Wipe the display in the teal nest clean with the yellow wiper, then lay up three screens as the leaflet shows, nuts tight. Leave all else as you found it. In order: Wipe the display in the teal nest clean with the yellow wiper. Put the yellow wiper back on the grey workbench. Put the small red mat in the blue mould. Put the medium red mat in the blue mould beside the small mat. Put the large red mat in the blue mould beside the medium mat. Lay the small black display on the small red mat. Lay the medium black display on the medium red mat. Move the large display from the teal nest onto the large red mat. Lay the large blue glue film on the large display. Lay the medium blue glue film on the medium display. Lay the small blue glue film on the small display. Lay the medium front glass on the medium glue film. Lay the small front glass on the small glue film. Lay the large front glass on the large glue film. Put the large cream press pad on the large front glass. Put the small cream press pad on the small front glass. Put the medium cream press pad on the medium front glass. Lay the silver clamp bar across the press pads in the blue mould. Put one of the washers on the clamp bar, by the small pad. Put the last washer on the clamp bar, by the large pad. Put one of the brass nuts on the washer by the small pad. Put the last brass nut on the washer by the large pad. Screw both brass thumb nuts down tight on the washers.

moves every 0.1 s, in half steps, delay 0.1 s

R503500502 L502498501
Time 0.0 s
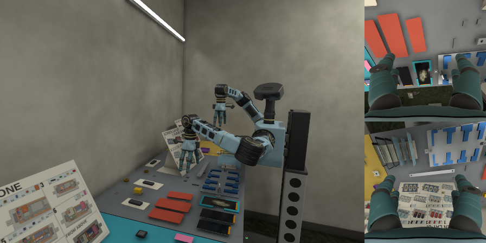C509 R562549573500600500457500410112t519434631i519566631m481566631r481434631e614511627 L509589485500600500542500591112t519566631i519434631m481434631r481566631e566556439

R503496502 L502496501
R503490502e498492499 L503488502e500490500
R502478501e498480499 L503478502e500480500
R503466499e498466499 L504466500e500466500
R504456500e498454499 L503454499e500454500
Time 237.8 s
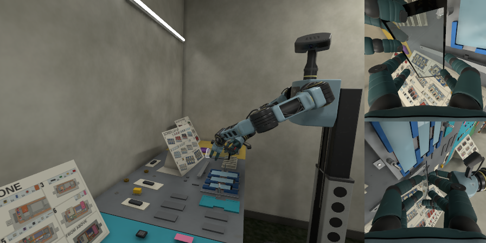C509 R575594559427553457480423439011t519486631i519514631m481514631r481486631e663534634 L555595560499567574455566440072t519544631i519456631m481460631r481541631e585527455

hold
R504494498
R507490500
R514484504
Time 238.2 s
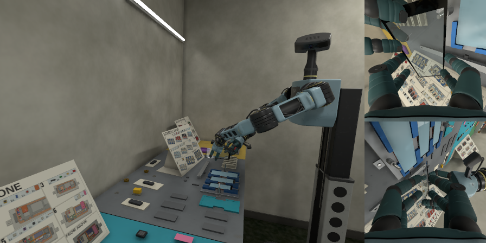C509 R575593559427553458480423439012t519486631i519514631m481514631r481486631e663534634 L555595560499567574455566440072t519544631i519456631m481460631r481541631e585527455

R521482508
R526480511
R530478516
R535474519
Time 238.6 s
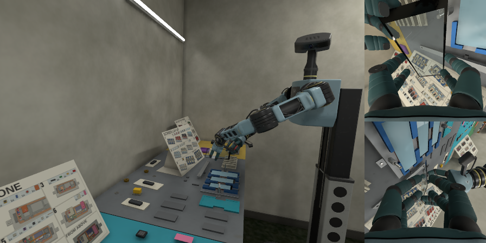C509 R579590561427553458480423439012t519486631i519514631m481514631r481486631e667531636 L555595560499567574455566440072t519544631i519456631m481460631r481541631e585527455

R543468525
R555466541 L505500496494500503500e491482507
R566466562 L511504490485500505500e484464511
R571470581 L520508482471500511500
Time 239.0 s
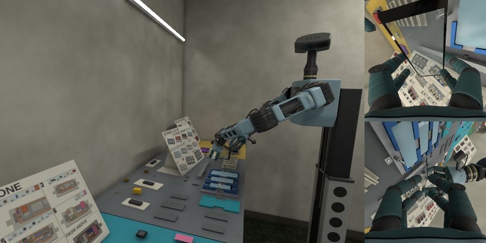C509 R588584568427553458479423439012t519486631i519514631m481514631r481486631e675525641 L556596559498570571454563437071t519544631i519456631m481460631r481541631e584525456

R573472592 L527514474457498514500
R567476588 L530518464445498519500
R558480576 L532520458437496521500i500502500
R541486557 L530522457436496522500
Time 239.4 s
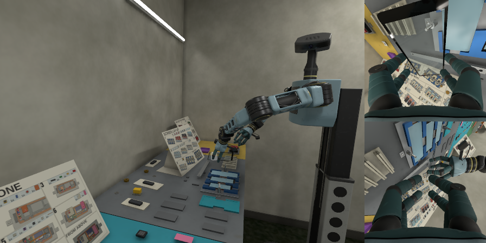C509 R598581582427553458480423439012t519486631i519514631m481514631r481486631e691514645 L561600554490587548450537422071t519544631i519456631m481460631r481541631e580514461

R530492536 L529526459436496522500
R517496519 L526544464444496520500
R509498508 L522564471453498516500
L514576480468498511500e513532568
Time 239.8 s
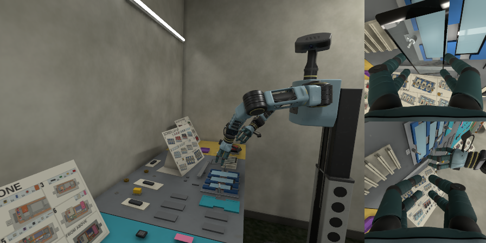C509 R601580586427553457480423439012t519486631i519514631m481514631r481486631e695511645 L564608548479596521449508414072t519544631i519456631m481460631r481541631e580511472

L509580489
L504566493
L503548495
L502526497499500502500
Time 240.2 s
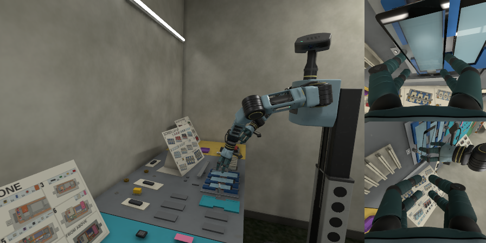C509 R601580586427553457480423439012t519486631i519514631m481514631r481486631e696510645 L565617547478596515449502414072t519544631i519456631m481460631r481541631e582517478

hold
hold
hold
hold
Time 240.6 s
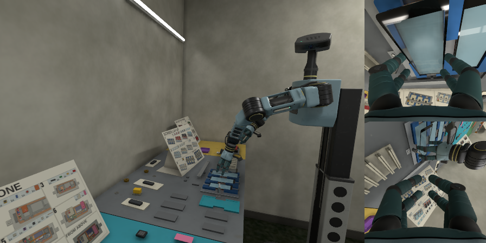C509 R601580586427553457480423439012t519486631i519514631m481514631r481486631e696510645 L565619547477596515449501414072t519544631i519456631m481460631r481541631e583518479

hold
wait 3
L502508497500500504500
L503514495500502507500
L503518495
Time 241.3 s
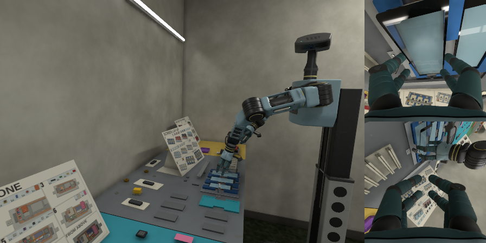C509 R601580586427553457480423439012t519486631i519514631m481514631r481486631e696510645 L565620547476596515449501414072t519544631i519456631m481460631r481541631e583519479

L502514497
L503510499501500503500
hold
L503502499
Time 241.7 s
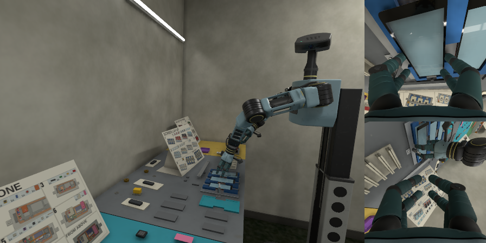C509 R601580586427553457480423439012t519486631i519514631m481514631r481486631e696510645 L565622547474595515449500414072t519544631i519456631m481460631r481541631e583520480

L501500498
hold
L498500499
hold
hold
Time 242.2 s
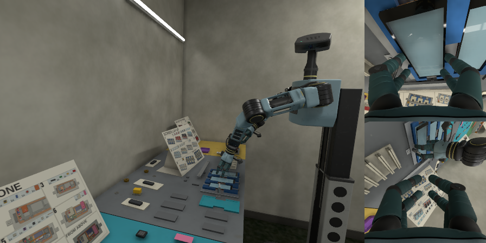C509 R601580586427553457480423439012t519486631i519514631m481514631r481486631e696510645 L565622547474595515449500414072t519544631i519456631m481460631r481541631e584521480

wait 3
Lt500499500i500501500
Lt500501500i500501500
Lt500502500i500498500m500498500r500502500
Lt500504500i500496500m500496500r500504500
Lt500503500
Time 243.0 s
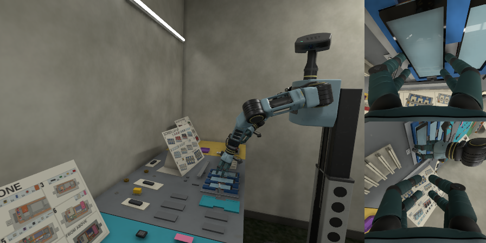C509 R601580586427553457480423439012t519486631i519514631m481514631r481486631e696510645 L564622547474595515449500414074t519545631i519455631m481459631r481541631e584521480

Lt500501500i500499500m500495500r500505500
Lm500496500
hold
Lm500498500
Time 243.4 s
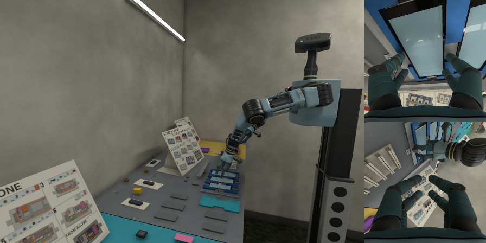C509 R601580586427553457480423439012t519486631i519514631m481514631r481486631e696510645 L564622547474595515449500414078t519547631i519453631m481454631r481546631e584521480

Lm500498500
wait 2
R509494508504500498500 L502486497
R516488521507502492500 L502470497
R525478536510504487500 L500450496
